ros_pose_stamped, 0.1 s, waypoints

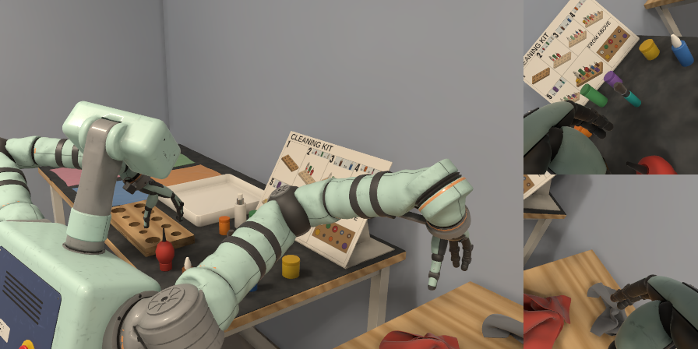R 527 -439 1033, 0 0 -100, 100 0 0, 81, tips 13 -10 103, 18 89 104, 3 90 105. L 450 259 939, 0 0 -100, -97 26 0, 74, tips 13 4 104, 18 -83 105, 3 -83 105. Base. Camera -238 -751 1461, 68 66 -32, 70 -72 0
right_pose: {position: {x: 0.5271, y: -0.4391, z: 1.0325}, orientation: {x: 0.707, y: 0.707, z: -0.002, w: 0.000}}
right_gripper: {position: 0.0806}
right_thumb: {thumb_x: 0.0126, thumb_y: -0.0103, thumb_z: 0.1033}
right_index: {index_x: 0.0178, index_y: 0.0890, index_z: 0.1043}
right_middle: {middle_x: 0.0034, middle_y: 0.0896, middle_z: 0.1053}
left_pose: {position: {x: 0.4504, y: 0.2586, z: 0.9386}, orientation: {x: -0.610, y: 0.792, z: -0.001, w: 0.001}}
left_gripper: {position: 0.0742}
left_thumb: {thumb_x: 0.0126, thumb_y: 0.0042, thumb_z: 0.1044}
left_index: {index_x: 0.0177, index_y: -0.0827, index_z: 0.1053}
left_middle: {middle_x: 0.0035, middle_y: -0.0826, middle_z: 0.1052}
base: {forward: 0.0000, left: 0.0000, turn_left: 0.000}

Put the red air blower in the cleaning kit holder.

right_pose: {position: {x: 0.5273, y: -0.4389, z: 1.0329}, orientation: {x: 0.707, y: 0.707, z: -0.001, w: 0.000}}
left_pose: {position: {x: 0.4515, y: 0.2590, z: 0.9390}, orientation: {x: -0.610, y: 0.792, z: -0.001, w: 0.001}}
left_gripper: {position: 0.0735}
left_thumb: {thumb_x: 0.0128, thumb_y: 0.0037, thumb_z: 0.1044}
left_index: {index_x: 0.0177, index_y: -0.0829, index_z: 0.1053}
left_middle: {middle_x: 0.0035, middle_y: -0.0819, middle_z: 0.1052}
